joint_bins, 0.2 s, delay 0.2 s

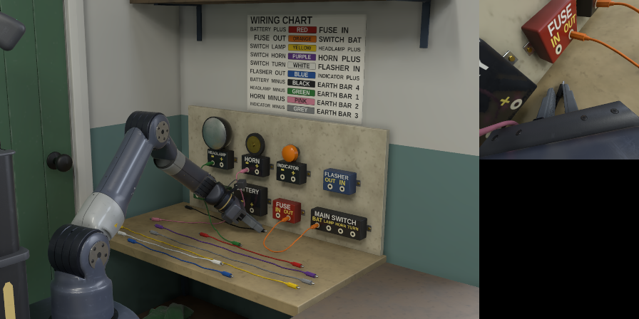R joints -12 53 70 -65 44 100, 713 -9 797, 56 -53 -64, -69 -72 -1, 18. Torso joints 350. Base. Camera -749 -1180 1432, 74 63 -22, 65 -76 0

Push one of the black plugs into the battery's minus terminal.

128 128 128 128 128 128 1 128 128 128 128
